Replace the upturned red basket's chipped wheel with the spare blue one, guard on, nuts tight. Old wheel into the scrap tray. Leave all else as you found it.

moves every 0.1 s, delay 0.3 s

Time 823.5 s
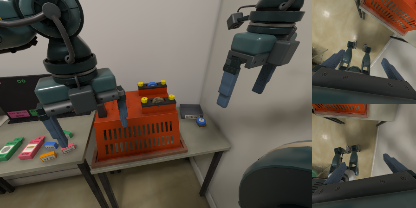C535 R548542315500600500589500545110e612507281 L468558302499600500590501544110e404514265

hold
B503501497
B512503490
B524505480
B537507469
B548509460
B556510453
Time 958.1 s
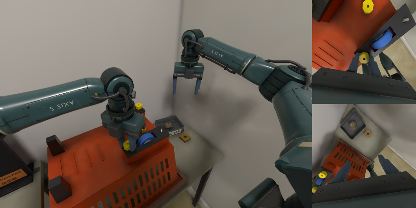C535 R533578382500600500599500489083e582542328 L479592320500600500587500450027e416540278

L501500500500496500500
L500500500500478500500
L500500500500457500500
L500500500500446500500
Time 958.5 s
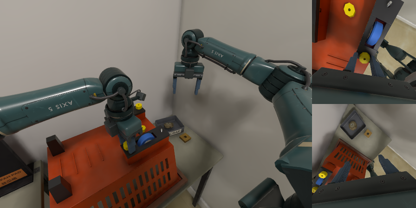C535 R533578382500600500599500489083e582542328 L478592320501600500568500427037e415540278

L500500500500443500500
L500500500500443500500
L500500500499444500500
L500500500499444500500
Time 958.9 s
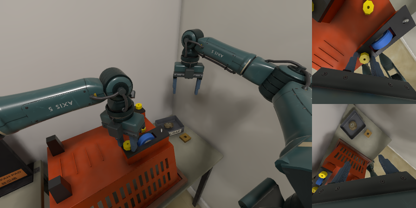C535 R533578382500600500599500489083e582542328 L478592320500600501595500468037e415540278

L500500500500444500500
L500500500500443500500
L499500500500443500500
L500500500500443500500
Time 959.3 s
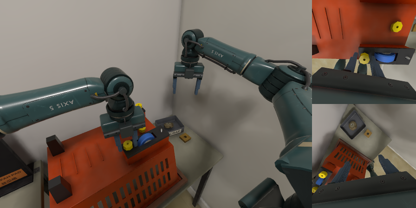C535 R533578382500600500599500489083e582542328 L478592320500600500589500546037e416539278

L500500499500444500500
L500500499500444500500
L500500500500443500500
L500500500500443500500
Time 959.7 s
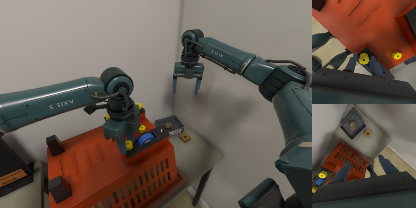C535 R533578382500600500599500489083e582542328 L478592320499600500527500596037e416538278

L500500500500444500500
L500500500500444500500
L500500500500444500500
L500500500500443500500
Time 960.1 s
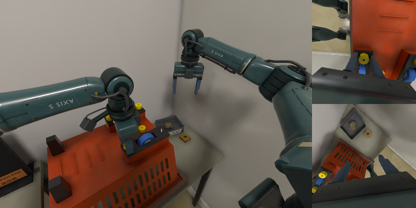C535 R533578382500600500599500489083e582542328 L478592320499600500450500586037e416538278

L500500500500443500500
L500500500500443500500
L500500500500443499500
L500500500500444499500
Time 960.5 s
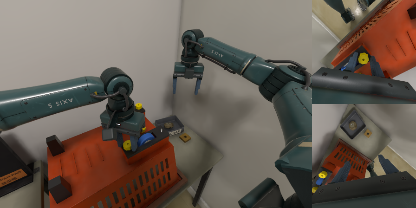C535 R533578382500600500599500489083e582542328 L478592320500600500406500533037e416536278

L500500500500444500500e502492500
L500500500499444500500
L501499501500443500500
L500500501500444500500
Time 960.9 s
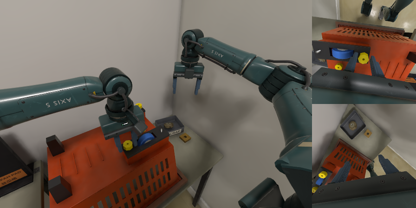C535 R533578382500600500599500489083e582542328 L478592320501600500416501446037e415535278

L500500500500448500500
L500500500499466500500
L500500500500486500500
L500500500
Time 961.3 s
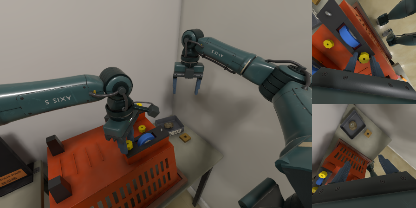C535 R533578382500600500599500489083e582542328 L478592320500600501480501402037e416532277

hold
L500500500500500500487
L500500500
hold
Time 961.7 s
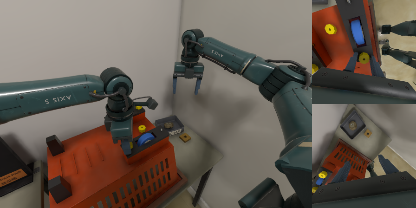C535 R533578382500600500599500489083e582542328 L479592320500600501511501401037e416531277

hold
L500500500500504500500
L500500500500523500500
L500500500500543500500
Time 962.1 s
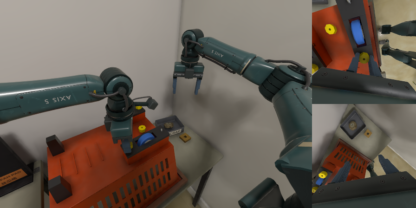C535 R533578382500600500599500489083e582542328 L479592320500600501511501401027e416531277

L500500500500554500500
L500500500500556500500
L500500500500557500500
L500500499500556500500
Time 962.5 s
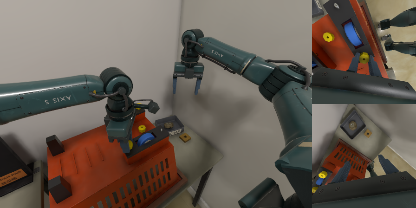C535 R533578382500600500599500489083e582542328 L479592320501600500481501402027e416532277

L499500499500557500500
L499500499500557500500
L499500499500557500500
L499500499501556500500
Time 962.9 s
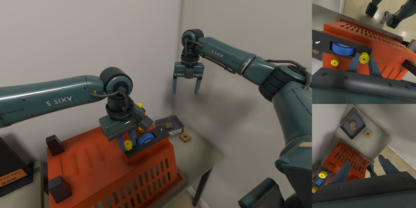C535 R533578382500600500599500489083e582542328 L479592320501600500422500438027e416534278

L499500499501556500500
L499500499500556500500
L498500499500557501500
L498500499500557500500
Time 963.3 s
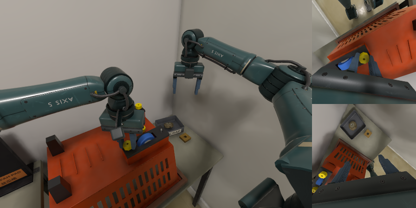C535 R533578382500600500599500489083e582542328 L479592320500600499401500514027e416536278

L498500499500557500500
L498500499501556500500
L498500500501556500500
L498500500501556500500
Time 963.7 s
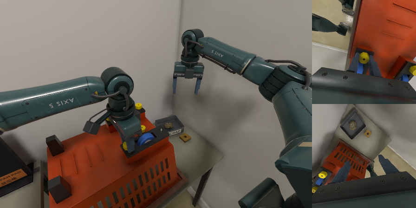C535 R533578382499600500599500489083e582542328 L479592320500600499450501586027e416537278

L498500500501557501500
L498500500501556500500
L498500500501556500500
L498500500501556500500
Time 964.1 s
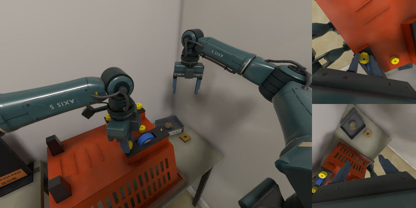C535 R533578382499600500599500489083e582542328 L479592320500600499527501596027e416539278

L498500500501557500500
L498500501501557500500
L498500501501557500500
L499500501501556500500
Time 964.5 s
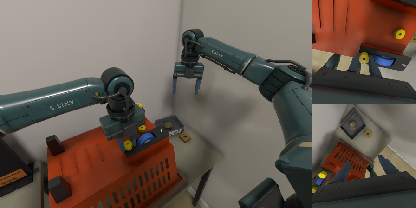C535 R533578382500600500599500489083e582542328 L479592320500600500588500547027e416539278

L499500501501556500500
L499500501501552500510
L499500501501534500500
hold
